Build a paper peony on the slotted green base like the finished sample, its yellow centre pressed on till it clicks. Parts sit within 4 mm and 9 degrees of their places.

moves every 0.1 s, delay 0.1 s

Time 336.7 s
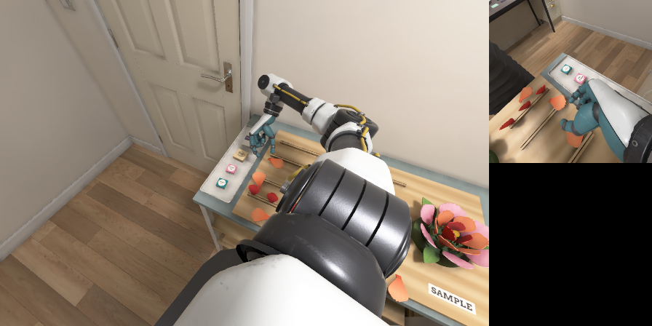C553 R519646370525573437404526492024t514520625i515574625m506543574r490540566l478539559e562586334 E447553

R485523471498486522500
R491525481499492514500
R496522492499497505500
R499513498
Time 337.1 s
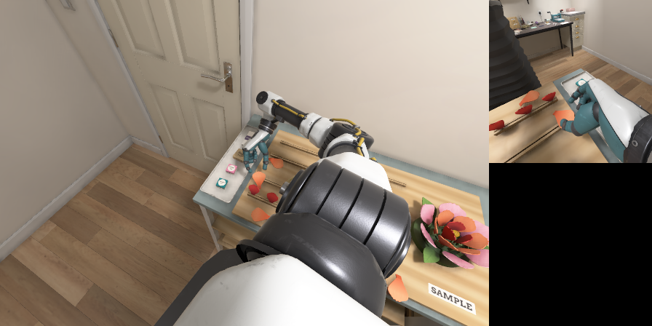C553 R513656361516577438403500475024t514520625i515574625m506543574r490540566l478539559e559595331 E447553

hold
hold
hold
R499499499501500498500
R499500500502500496500
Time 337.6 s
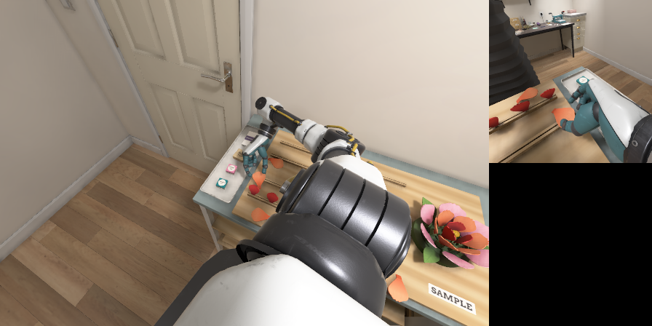C553 R513659361516576438403501475024t514520625i515574625m506543574r490540566l478539559e558596331 E447553

R498500500502500495500
R498501500502500495500
R499504500501500496500
R500508499
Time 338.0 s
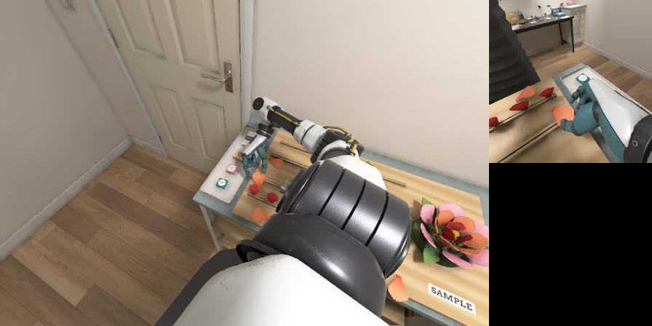C553 R513660361521577440403507475024t514520625i515574625m506543574r490540566l478539559e557597330 E447553

R500509498
R499508498
hold
R500500499
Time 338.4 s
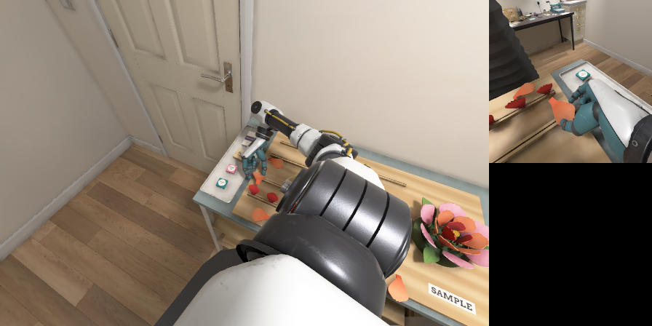C553 R513664361522576439403508475024t514519625i515574625m506543574r490540566l478539559e554600330 E447553

Rt501501500
Ri500495500
hold
Rt500501500i500495500
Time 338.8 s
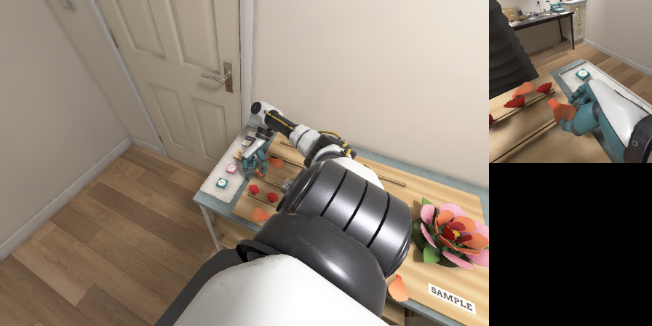C553 R513664361522576440403508475023t515520625i515571626m506543574r490540566l478539559e554600330 E447553

Ri500495500
Ri500495500
Ri500494500
Ri500494500
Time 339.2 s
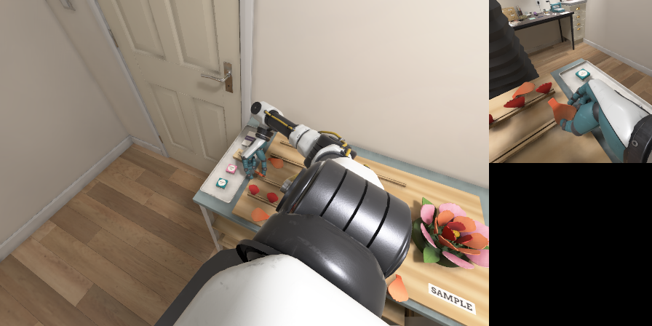C553 R513664361522576440403508475020t515520625i515565626m506543574r490540566l478539559e554600330 E447553

Ri500494500
Ri501494500
Ri501494500
Ri501494500
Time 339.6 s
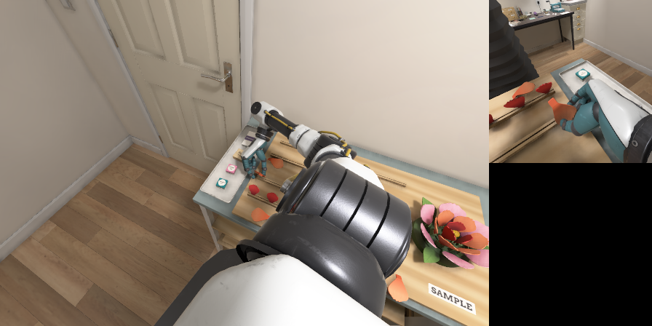C553 R513664361522576440403508475016t515520625i516558626m506543574r490540566l478539559e554600330 E447553

Ri500494500
Rt501507499i501496498
Rt501510499i501494497m500500498r500500498l501500499
Rt501510498i501496497m500500497r500500497l501500498
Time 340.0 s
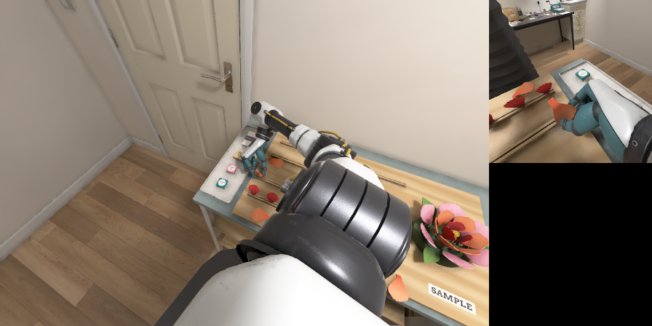C553 R513664361522577440403508475011t515521624i517551625m506543574r490540566l478539559e554599330 E447553

Rt501514498i501495498m500500497r500500497l500500497
Rt502513498m500500497
Rt502510499r500501498
R499498497t503509499i501495499
